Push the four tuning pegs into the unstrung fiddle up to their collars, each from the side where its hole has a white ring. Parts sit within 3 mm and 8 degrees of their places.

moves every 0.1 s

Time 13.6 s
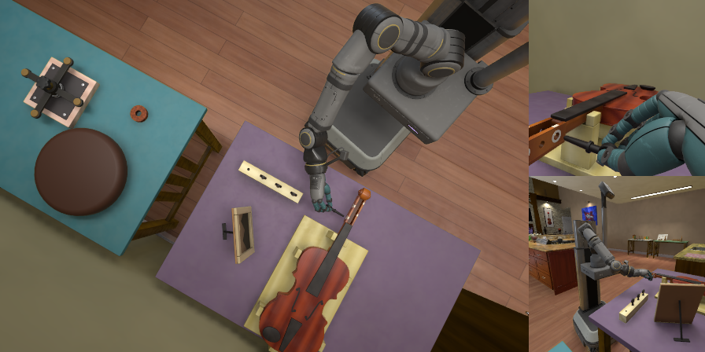C585 R546748250550566443456462418000t514533604i517547605m501545605e562680351

R505500496
R505500497500498500500
R506500497
R507500496
R507499496501500499500
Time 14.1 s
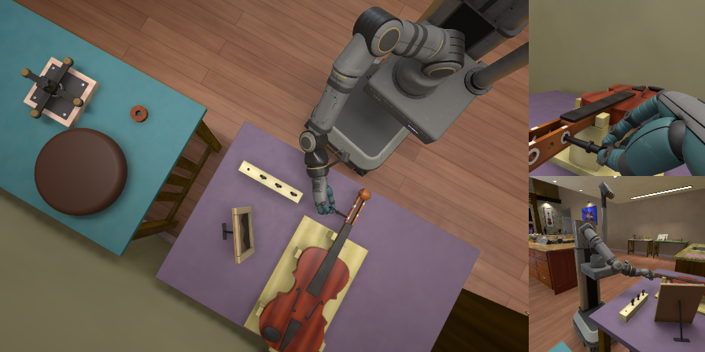C585 R548748248551566445460462417000t514533604i517547605m501545605e562680350

R505499496506500496500
R505499495512499493500
R504499495516499491500
R503499495519499489500
R503499495520500489500
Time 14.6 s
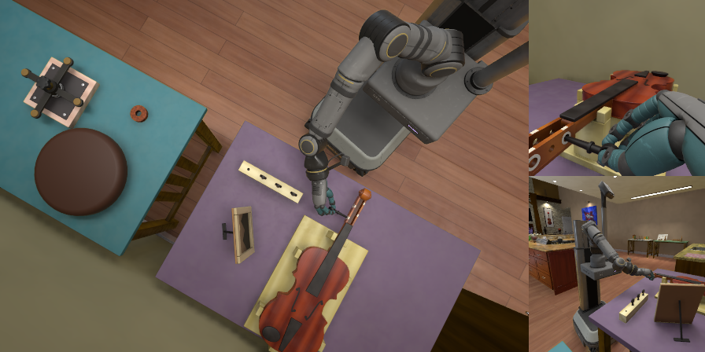C585 R548748248557569455457478412000t513533604i517547604m501545605e566676344

R503499495519500489500
R503499496514500492500
R503499496509500495500
hold
R504500498
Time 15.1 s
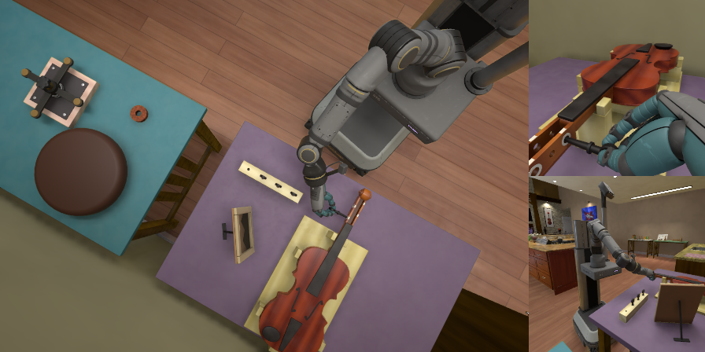C585 R548747248563570467456498410000t513533604i517547604m501545605e569673337

hold
hold
R504501497506500496500
R504501496511500493500
R504501495516500490500
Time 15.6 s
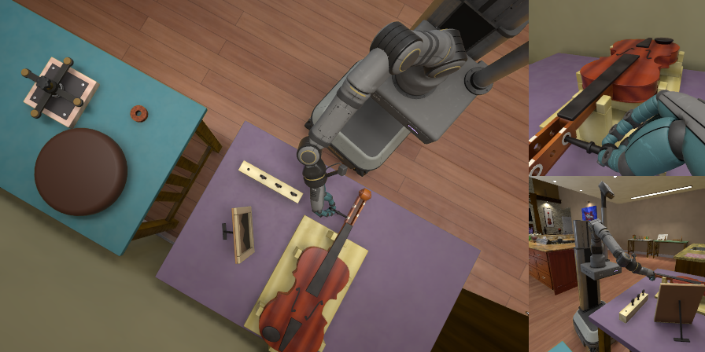C585 R548747248565570470456503410000t513533604i517547604m501545605e570673336

R503500495519500488500
R503501495520499488500
R503501495520500488500
R503502496521500488500
R504501496519500489500
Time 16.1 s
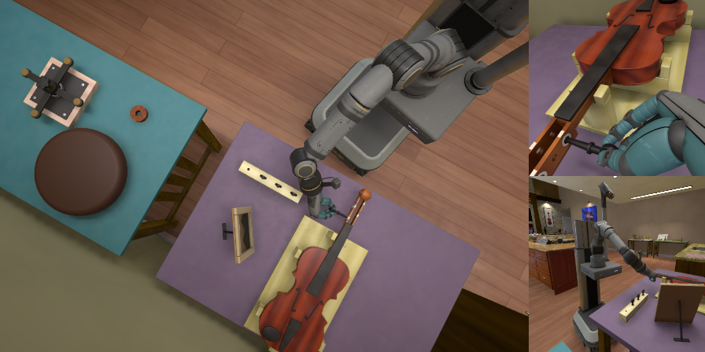C585 R548748247575565487458531415000t513533604i517547604m501545605e571676327

R504501497508500495500
R505500498496500502500
R505499500486500508500
R506498501481500511500
R506499501479499512500
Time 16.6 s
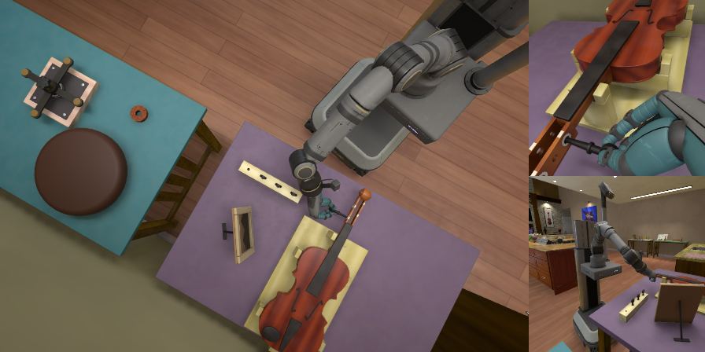C585 R548748247574565485458529414000t513533604i517547605m501545605e571675328

R506499501479499512500
R506500501479499512500
R506500501478500512500
R506500501478500512500
R506500501479500512500
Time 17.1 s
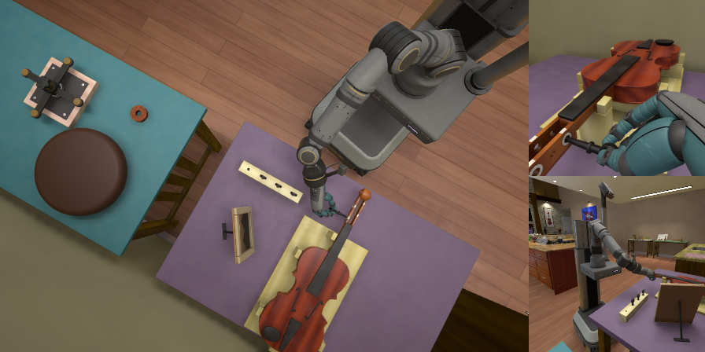C585 R548748248563570466456497410000t513533604i517547605m501545605e569673338

R505500500485500509500
hold
hold
R504500498
hold
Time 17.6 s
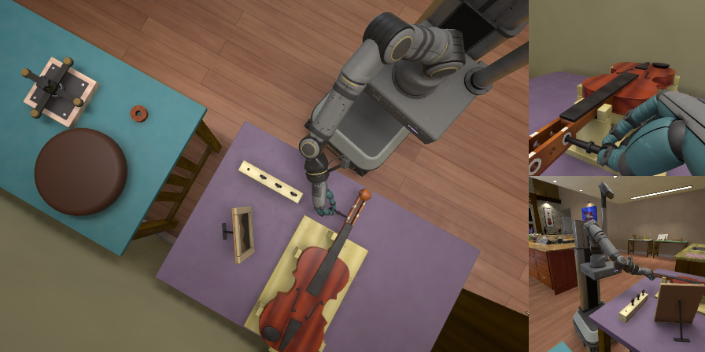C585 R548747248558570457456482412000t513533604i517547605m501545605e567675343

hold
Rt504517492i500492496m500502499
Rt512483500i499509500m499509499
Rt513469501i499513501m498511500
Rt511462501i498520503m496519505
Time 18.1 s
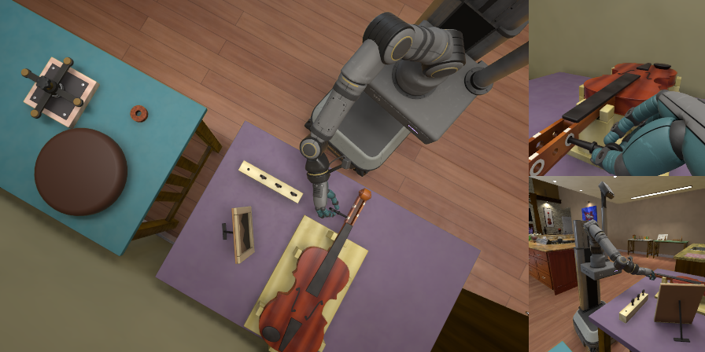C585 R549747247558570457457482412017t522524604i516553605m500551604e567675343

R500500500499500500500t511467498i500520502m498519505
Rt512476494i502520500m502520503
Rt513481492i503520498m504521501
Rt512485491i503519496m504521499
Rt511490493i503516495m503521497
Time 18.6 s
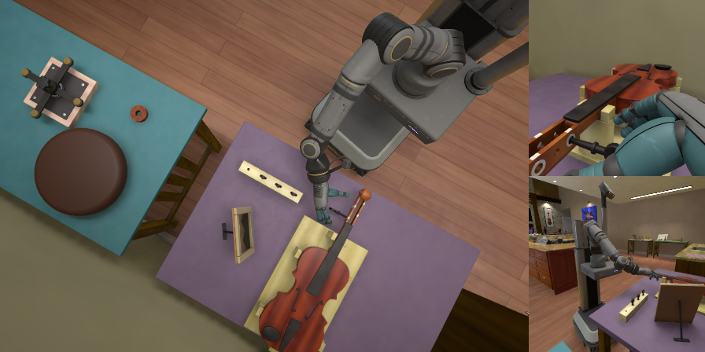C585 R549748247558569457457481412081t537485599i518582606m500579609e566675343

Rt513496493m502521495
Rt513499494i501508496m502520493
Rt514499492i501508496m501520491
Rt513501493i501508496m501519489
Rt512502493i501508496m500518487
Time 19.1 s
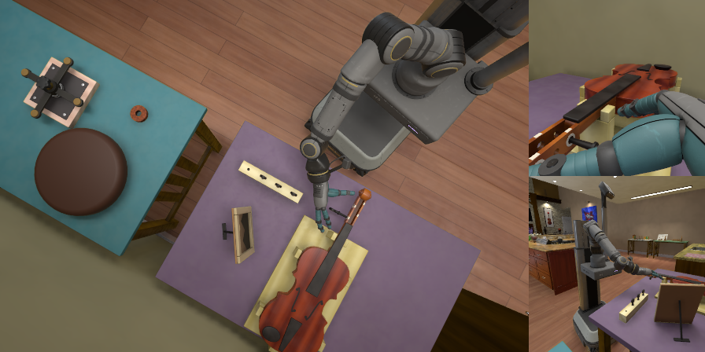C585 R549748247558569457457481412081t557480589i520593603m503610600e566675343

Rt511502493i501508496m500514489
R500500499501502498500t511503492i500508495m500510490
R500501498501504495500t510502492i500508495
R501502496502507491500t509502494i500507495m500503497
R501503495503511487500t507502495i501507495
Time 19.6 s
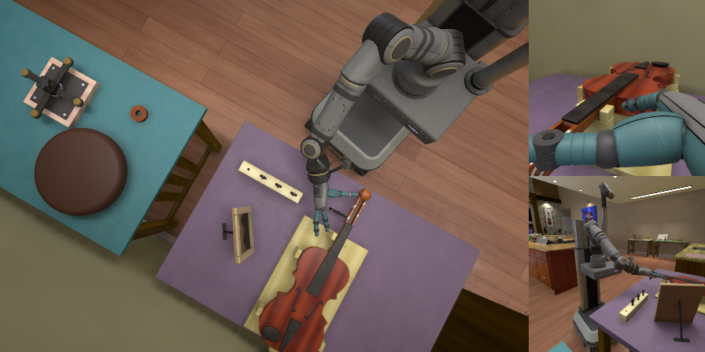C585 R550748247559567455453483413081t575483577i520603598m503628585e566675343

R501504493504514483500t507503494i501507495
R501505492505515481500t509501489i501507495
R501506492505516480500t510502487i501507494
R502506492505516480500t508504490i501507494
R502506492505517479500t507504490i501506494
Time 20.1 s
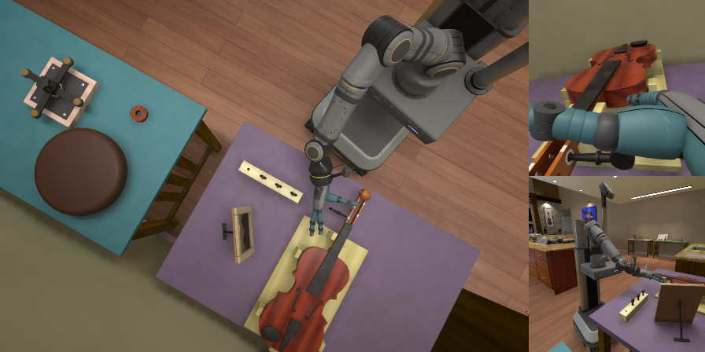C585 R550749243565555447436502423081t588489565i521610592m503629585e566676342

R502506492504517479500t507504491i501507494
R502506492504517479500t506504491i501506493
R502506492505517480500t505504491i500506493
R503505492505517480500t506503487i500506493
R503505492505517480500t505504488i500506493
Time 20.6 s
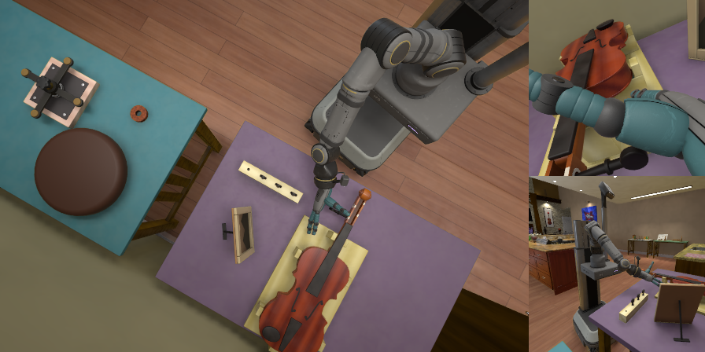C585 R551751240565541436424526440081t596496551i522617586m503629585e566676341

R503505492505517480500t504505489
R503506492504516480500t504505486i501504495
R504505492504514483500t503505488
R506504492503511486500t503505490
R509502492502507491500t501503494
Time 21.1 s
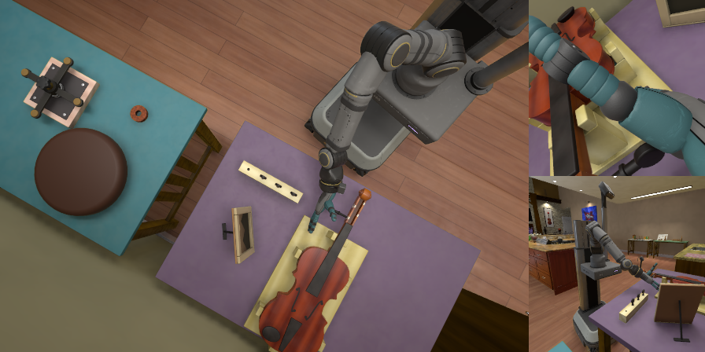C585 R552753237560530426423546457081t602503534i522620582m503629585e566677339

R511501492501504495500
R513500493501502497500
R513500493t500500499
R514500493
R515500492500500500500
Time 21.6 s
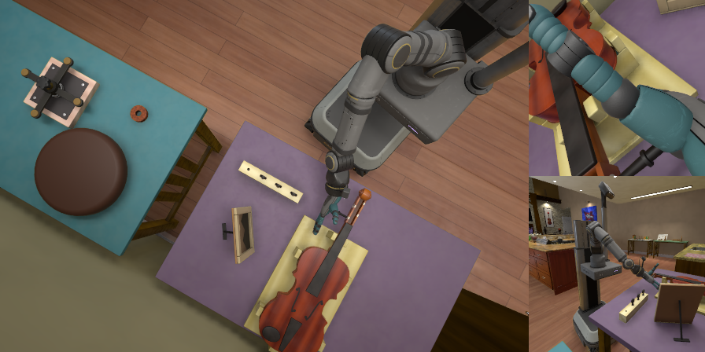C585 R556753234558528423424552462081t603506530i523620582m503629585e566677338

R518500490
R522499487
R525498484
R525497483
R524497483
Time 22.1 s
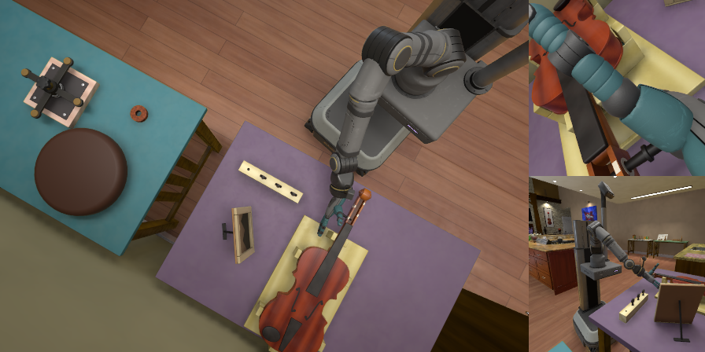C585 R560754233558527423424553461081t603506529i523621582m504629585e567676336

R523497484
R521498485
R519498487i500501499
R518498488
hold
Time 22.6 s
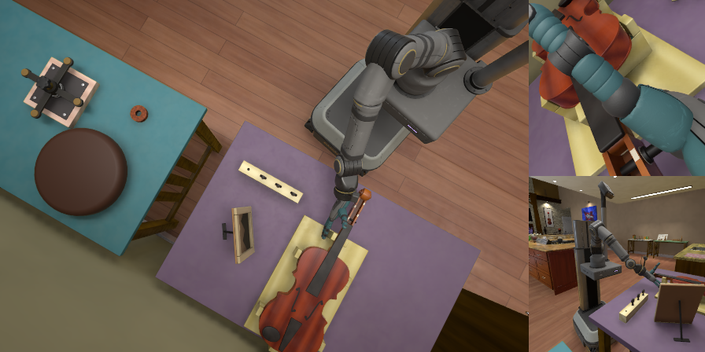C585 R563753231558526423425553461081t603506530i523621581m504629585e569675334

hold
Ri500499500
hold
Ri500499500
R516499490
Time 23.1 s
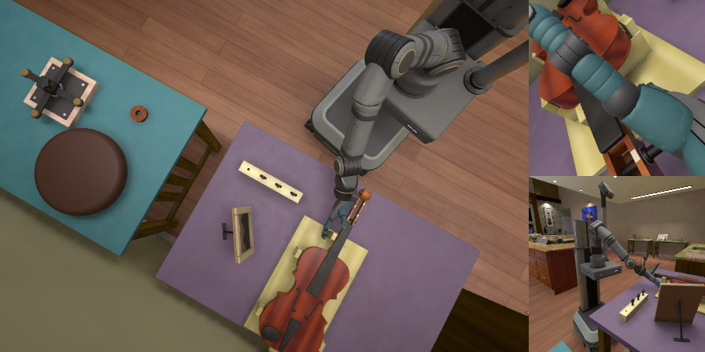C585 R563753231558525423425554461081t603506530i523620581m504629585e568676334

R505499496
R492499504501499504500e495502508
R480499510501498506500e489508516
R468498515500496508500e490507518
R458497519500493512500
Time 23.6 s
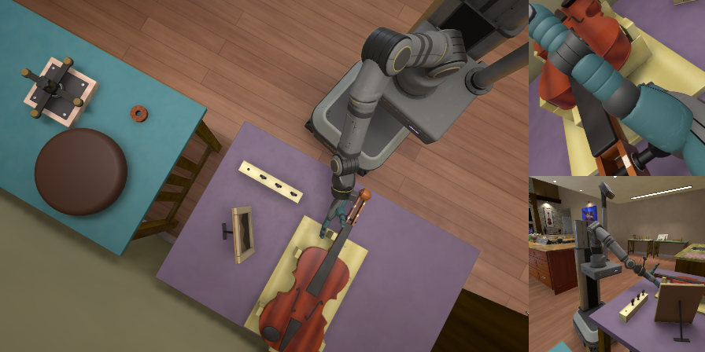C585 R561753232560528425425551459081t603506530i523620581m504629585e566678337

R454497522499488515500
R455498523499485517500
R459499523500484517500
R466500520500486514500
R475499515500490511500
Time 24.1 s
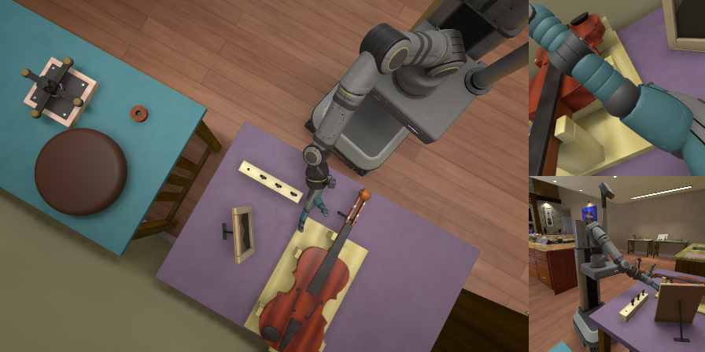C585 R544753240565539434424535446081t603506529i523620581m504629585e565678339

R484500509500494507500
hold
hold
hold
hold
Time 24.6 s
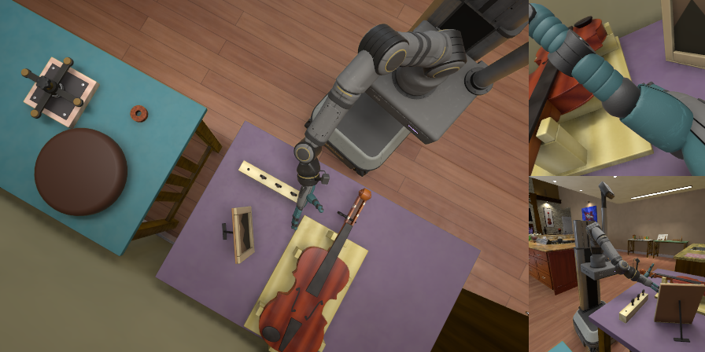C585 R539753243566544439425529440081t603506529i523620581m504629585e565679338

R499499502500499501500t497495514i498487513m500481514
R497498503500498502500t483487539i495453524m500452520
R493497505500496504500t462486558i495451522m500451517
R490496508500494506500t438493559
R486494511499492508500t423507541i499480502
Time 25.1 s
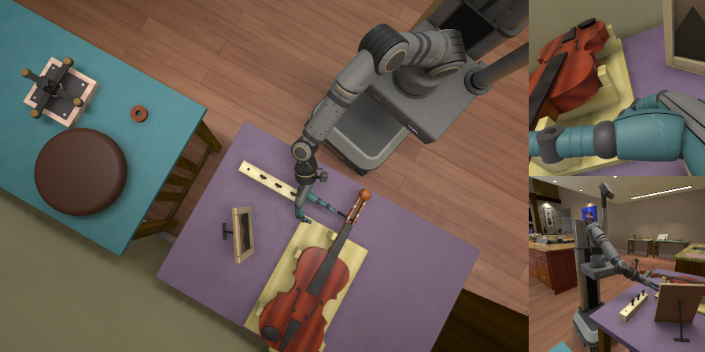C585 R537753245566547442427526437073t559491593i518572605m504579605e565679339

R483493513499490510500i500486500m500491500
R481492515499489512500i500494500m500488500
R480492515500488513500t488509500i500495500m500488500
R479492516500488513500t497508499i500498500m500488500
R479491516499487513500t499510500m500495500
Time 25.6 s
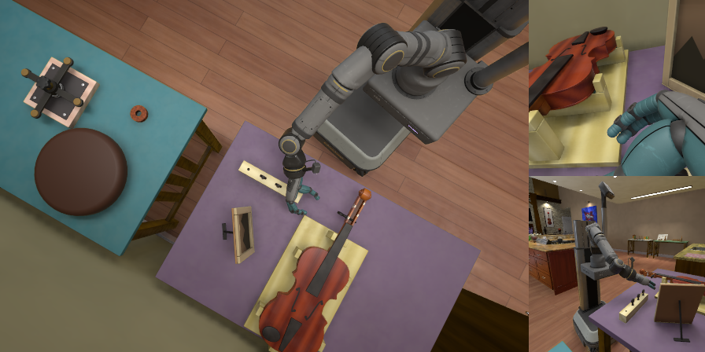C585 R530750251566557451434514427044t513506604i518562605m504564605e564679339

R479492516499487512500t500511500m500495500
R479492516499488512500t500504500i500498500m500499500
R480494515499488512500t501514498i500489498m500494498
R482495514500489512500t500502500i500499500m500499500
R485498512500491510500t500502500i500500501m500499500
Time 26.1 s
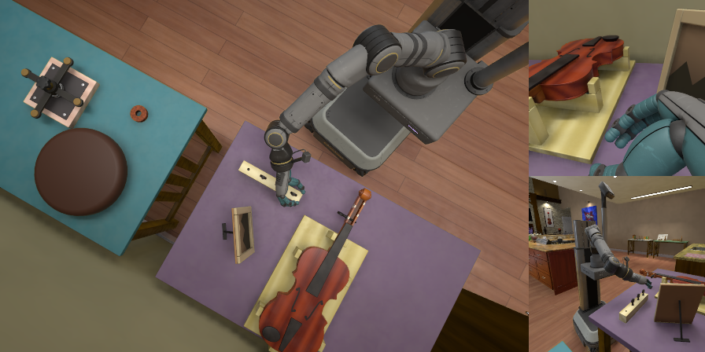C585 R522748257563567461445503417027t513518604i518556604m504559605e562682340

R488500510500493508500t500512498i500496499m500496500
R492502506t499501500i500503500m500501500
R495503504500497503500i500503500
hold
Rt500497501
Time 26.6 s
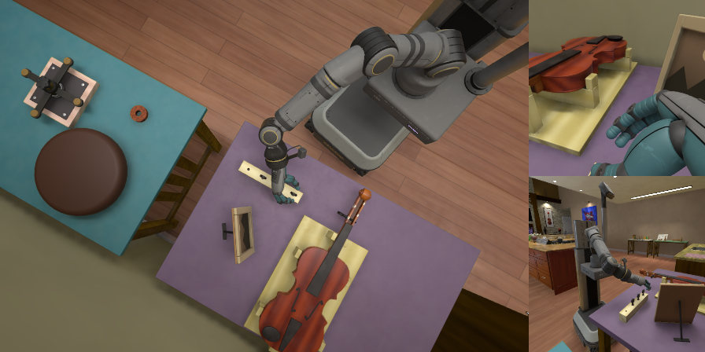C585 R520749259561571465449500414028t512520604i518560605m504560605e561684340

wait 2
R500500500
hold
R500502500t500504500i500498500m500498500
R500509500t500506499i500496500m500496500
R500517500t500506499i500496500
R500520500t500505500i500496500m500496500
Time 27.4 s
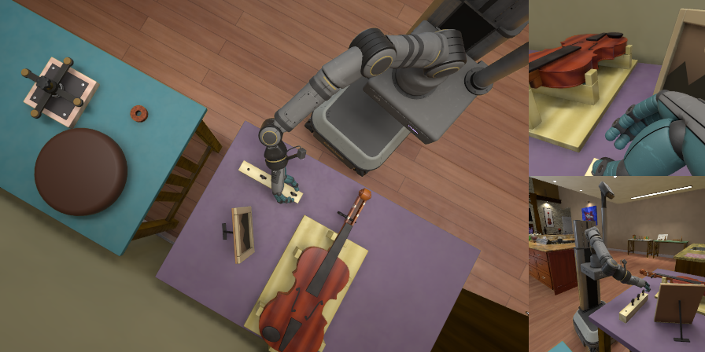C585 R520752259561571465450500414021t513523604i518557605m504557605e560685340

R500518500i500496500m500496500
R500512500t500502500i500496500m500496500
Rt500504500i500495500m500496500
Rt500504500i500495500m500496500
Rt500504500i500495500m500496500
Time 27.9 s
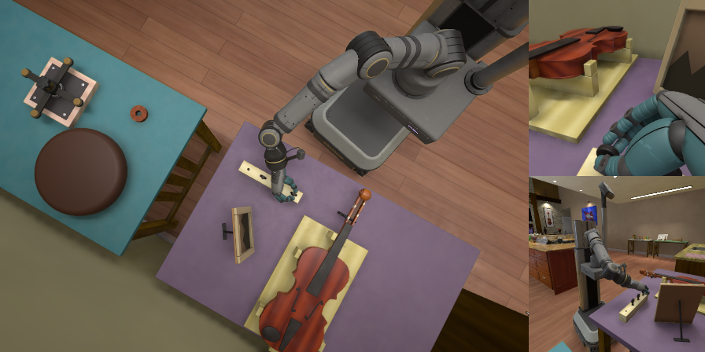C585 R520756259561571465450500414012t513528604i518551605m504552605e559688339

Rt500504500i500495500m500496500
Rt500504500i500495500m500496500
Rt500504500i500495500m500496500
Rt500499500i500500499m500495500
Rt500508497i500495498m500498499
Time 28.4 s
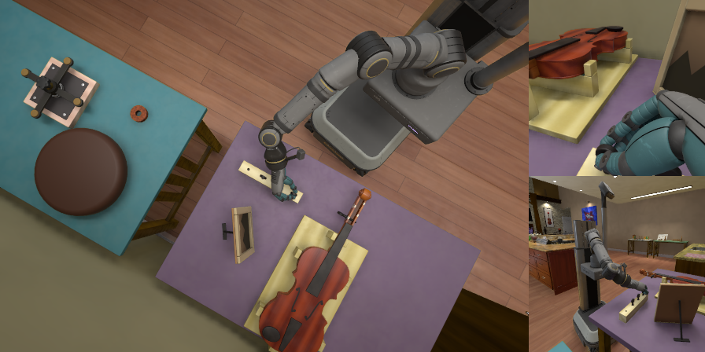C585 R520756259561571465450500414005t513529605i518547606m504547606e559688339

Rt502522491i499486494m500495497
Rt505535481i498478489m500492494
Rt505536478i498476486m500489493
Ri497476486m501488494
Rt506534479
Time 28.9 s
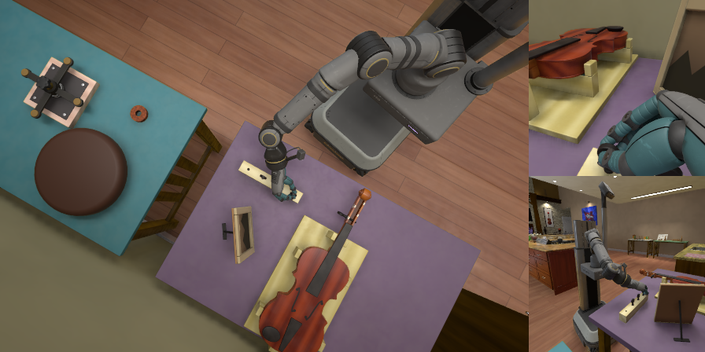C585 R520756259561571465450500414001t512533604i518546605m502547604e559688339

Rt507534480i498475486
hold
Rt507534480m499488493
hold
hold
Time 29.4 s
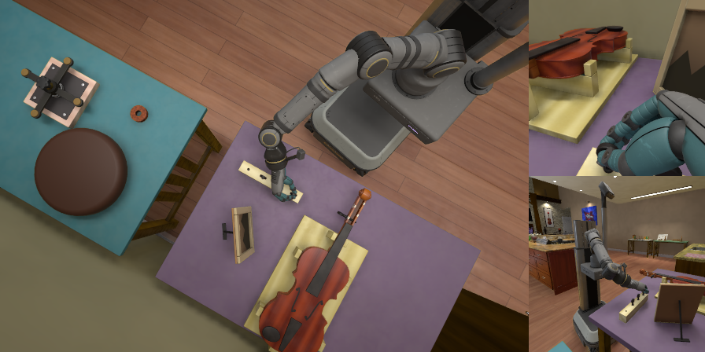C585 R520756259561571465450500414001t513533604i518545605m508547605e559688339

Rm497487493
hold
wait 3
R500495500
R500489500
R500478500
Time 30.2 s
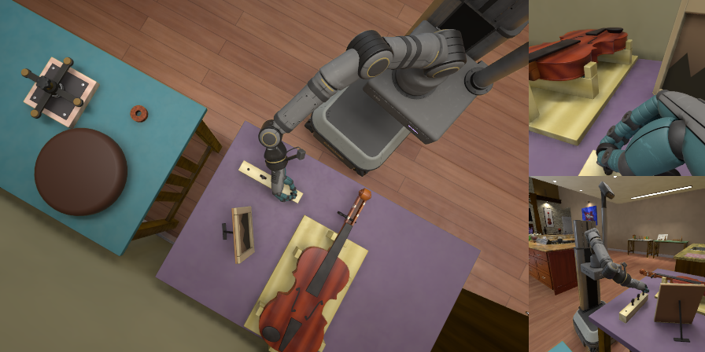C585 R520754259561571465450500414001t513533604i518545605m508547605e560687339

R501469499
R505463495502501502500
R511463489504501505500
R520469479508502510500
R528476470511503514500
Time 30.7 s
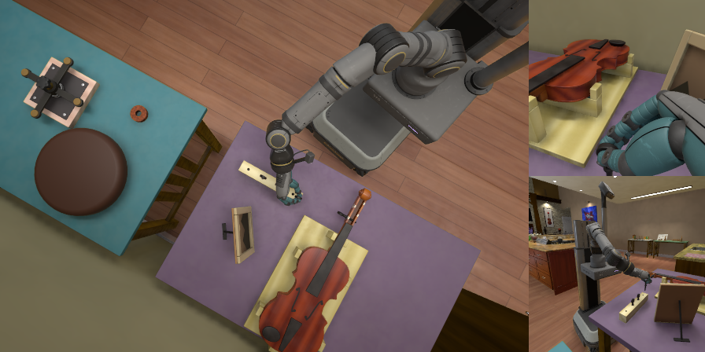C585 R522743257558575467449501414001t513533604i518545605m508547605e565679339

R534482464514504517500
R537485462515505519500
R539485465515505521500
R539485470513504522500
R539485477512503523500
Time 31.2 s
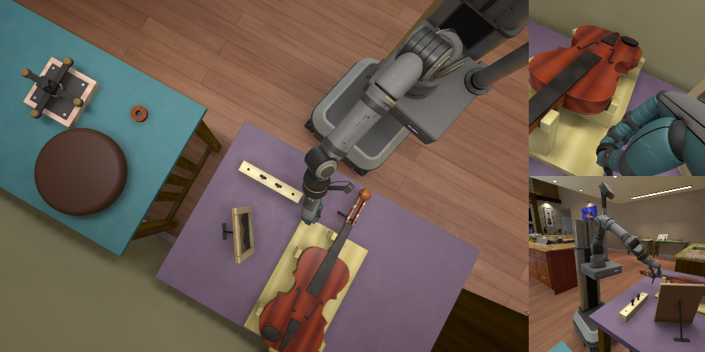C585 R537737243532593482443504418001t513533604i518545605m508547605e581666330

R540486483511503523500
R540486486510502524500
R540486488510502524500
R540486488510502524500
R540486488510502524500
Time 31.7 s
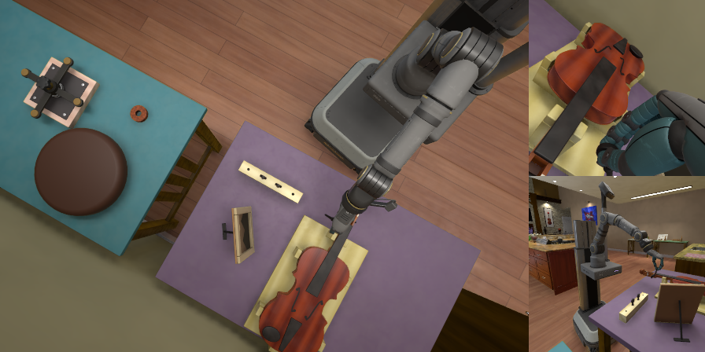C585 R551733238501600495440497420001t513533604i518545605m508547605e600658325

R541487488510502524500
R541487488510502524500
R540487487510502525500
R540489488510502525500
R539496489509502525500
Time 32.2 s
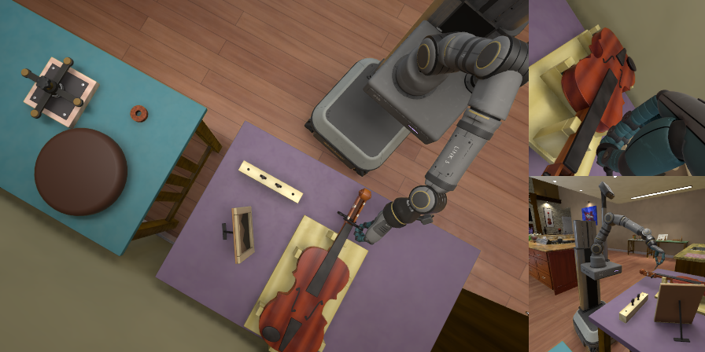C585 R565728234470595509440489421001t513533604i518545605m508547605e618657321

R538505491507501526500
R536519495504500526500
R534531498502499527500
R532541500500499526500
R529544502499499525500
